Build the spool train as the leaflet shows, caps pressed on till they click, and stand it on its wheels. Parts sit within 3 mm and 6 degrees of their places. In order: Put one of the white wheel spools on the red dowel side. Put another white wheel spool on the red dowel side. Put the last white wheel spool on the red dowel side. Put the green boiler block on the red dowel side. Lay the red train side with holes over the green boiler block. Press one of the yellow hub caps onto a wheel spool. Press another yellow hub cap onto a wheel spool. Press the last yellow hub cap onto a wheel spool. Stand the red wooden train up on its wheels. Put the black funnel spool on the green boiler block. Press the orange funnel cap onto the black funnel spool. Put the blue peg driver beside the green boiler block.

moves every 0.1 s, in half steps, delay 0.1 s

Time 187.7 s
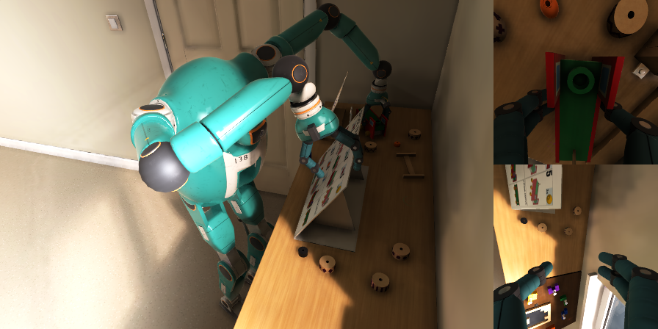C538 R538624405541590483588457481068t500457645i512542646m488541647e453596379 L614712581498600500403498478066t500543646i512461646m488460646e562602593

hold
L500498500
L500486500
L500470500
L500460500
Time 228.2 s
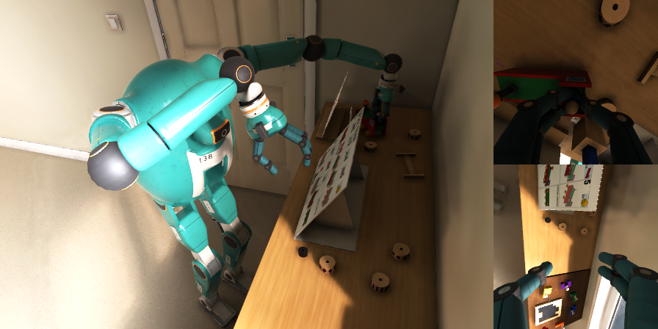C538 R511624411541590484589457484068t500457645i512542646m488541647e427596383 L615700570494600503521504402005t500510645i512487646m488489646e546624576

Lt500502500i500498500m500499500
Lt500502500i500497500m500497500
Lt500503500i500496500m500496500
Lt500507500i500493500m500493500
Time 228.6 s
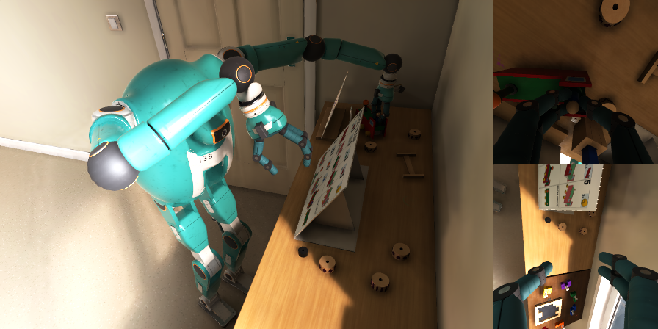C538 R511624411541590484589457484068t500457645i512542646m488541647e427596383 L615700570494600503521504402009t500513646i512486646m488488647e546624576

Li500495500m500495500
Li500498500
hold
hold
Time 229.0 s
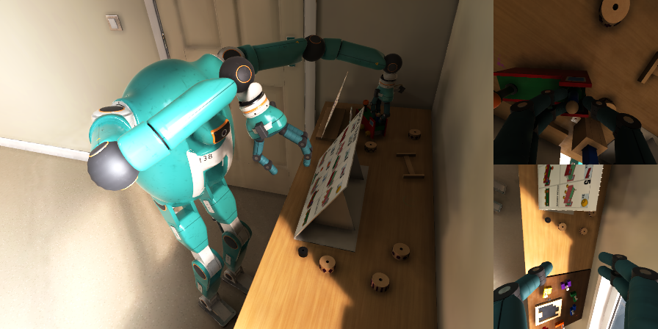C538 R511624411541590484589457484068t500457645i512542646m488541647e427596383 L615700570494600503521504402022t500520646i512481646m488481647e546624576

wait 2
L500482500
L500464500i500500501
L500456500
L500464500
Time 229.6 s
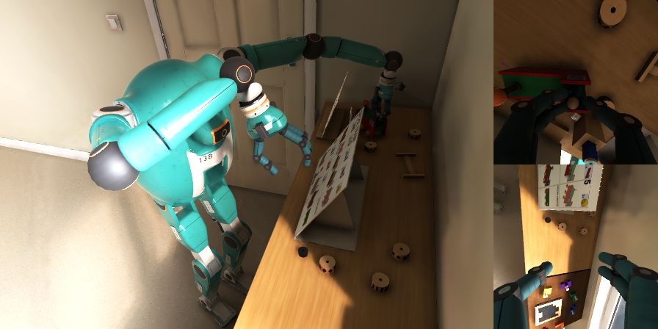C538 R511624411541590484589457484068t500457645i512542646m488541647e427596383 L615697570494600503521504402022t500520646i512481646m488481647e546622577

L500478500
hold
hold
hold
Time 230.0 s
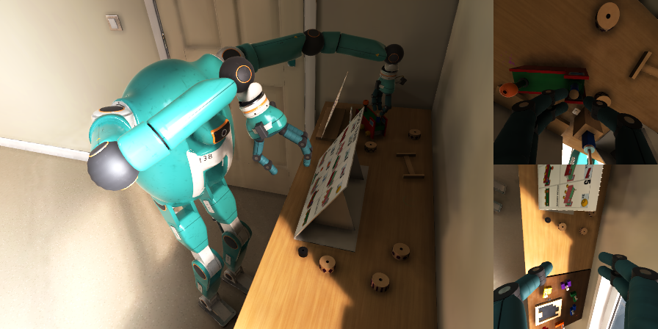C538 R511624411541590484589457484068t500457645i512542646m488541647e427596383 L615691570494600503521504402022t500520646i512481647m488481647e546619578

hold
Le499510503
Le497518507
Le497522507
L503500501e497520502
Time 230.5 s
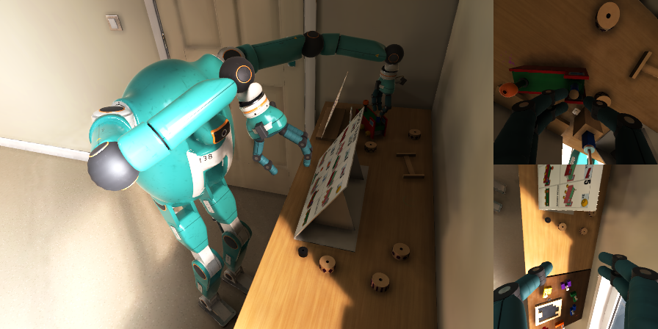C538 R511624411541590484589457484068t500457645i512542646m488541647e427596383 L615692570494600503521504402022t500520646i512481647m488481647e545621579

Le497520502
L500500500e497520502
Le497520502
Le496520501
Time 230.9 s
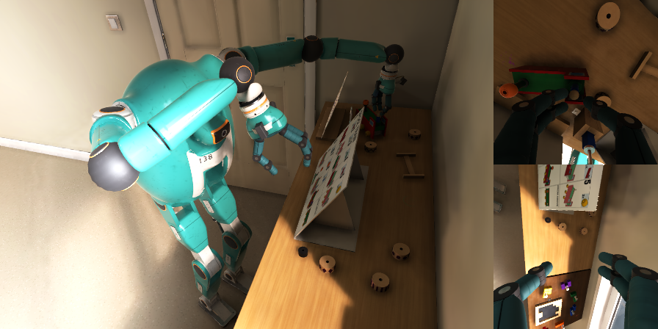C538 R511624411541590484589457484068t500457645i512542646m488541647e427596382 L615691570494600503521504402022t500520646i512481647m488481647e545626579

L500502500e496524498
Le496522498
L500500500502500499500e497522499
Le497522499
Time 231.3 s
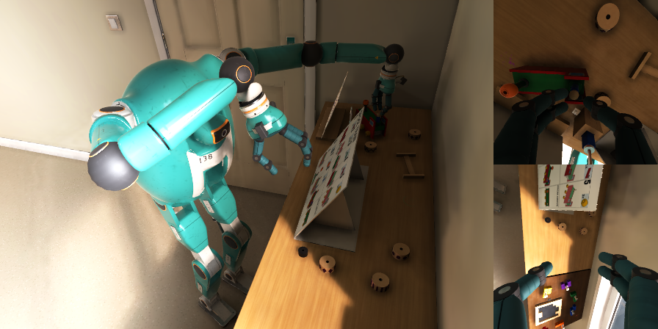C538 R511624411541590484589457484068t500457645i512542646m488541647e427596383 L615692570494600503521504402022t500520646i512481647m488481647e545630579

hold
L500502500
L503498501
hold
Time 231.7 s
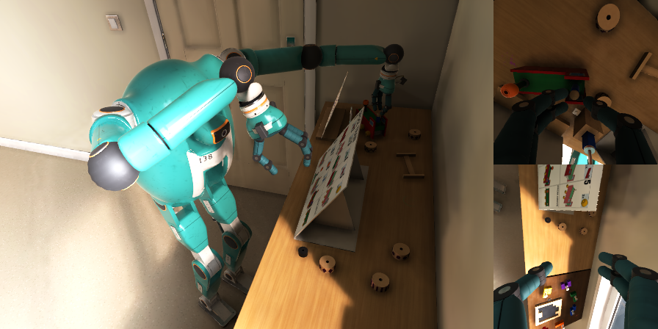C538 R511624411541590484589457484068t500457645i512542646m488541647e427596383 L615692570494600504521505402022t500520646i512481647m488481647e544633579

hold
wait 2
Le499512498
hold
L498492501499502498500e497510502
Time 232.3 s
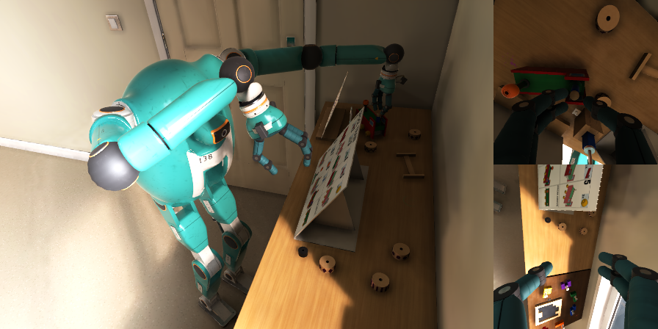C538 R511624411541590484589457484068t500457645i512542646m488541647e427596383 L615691570494600504521505402022t500520646i512481647m488481647e544634578

L498468504499510496500e494492516
L491448511500518493500e487478541
L480432524499528488500e469468572
L472426534499534484500e455464587
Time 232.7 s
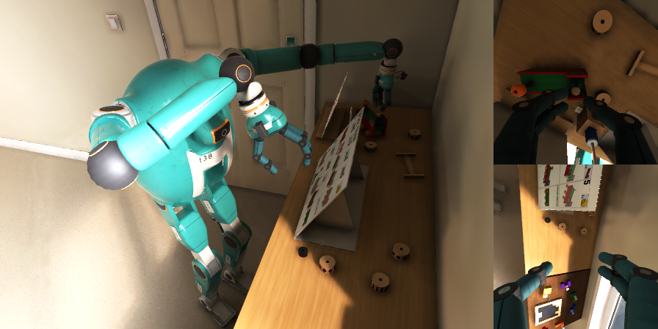C538 R511624411541590484589457484068t500457645i512542646m488541647e427596383 L614685571497600504514504401022t500520646i512481647m488481647e542633583

L466436543501536484500e448458584
L462454543502532489500e449456571
L461464542503532491500e445470564
L458468545504536492500e449490557
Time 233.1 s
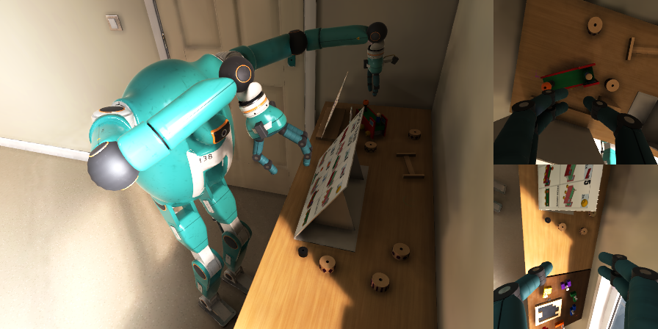C538 R511624411541590484589457484068t500457645i512542646m488541647e427596383 L608672579509599504489505401022t500520646i512481647m488481647e532624600

L451474556507540495500e450506554
L441478560507544500500
L431476562508550502500
L419482558511554505500
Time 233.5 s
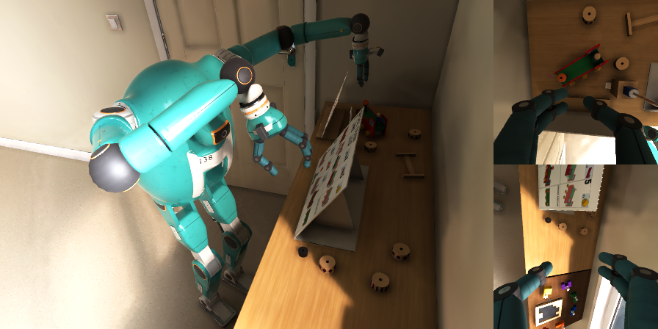C538 R511625411541590485589457484068t500457645i512542646m488541647e428597382 L597666590515599504460510409022t500520646i512481647m488481647e520624612

L410490549512554507500e423508550
L404496534509554506500e414486552
L401500519507554507500e417478545
L399506504508554509500e420496535
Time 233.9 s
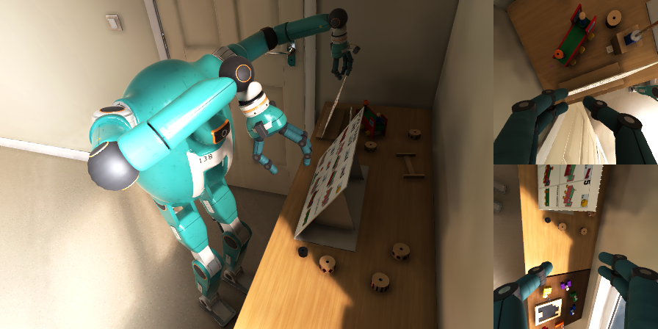C538 R511624411542590484588456484068t500457645i512542646m488541647e427595383 L579663600514599506427514433022t500520646i512481647m488481647e503626624

L401508490508552509500
L403512482507548507500
L405512475505546507500
L410516472503540505500
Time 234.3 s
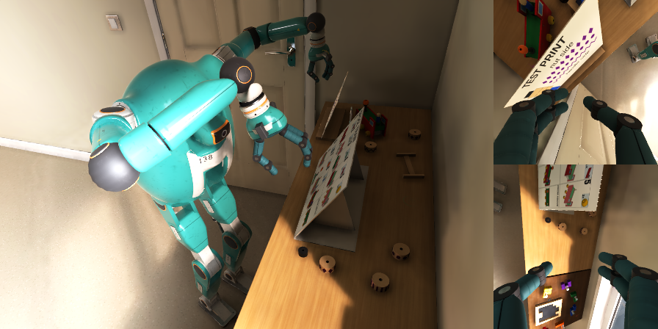C538 R511624411541590484589457484068t500457645i512542646m488541647e427596382 L557665599512599507406514467022t500520646i512481647m488481647e487628630

L421516469504532502500
L436512474504524502500
L452510479501518502500
L473506489501510502500
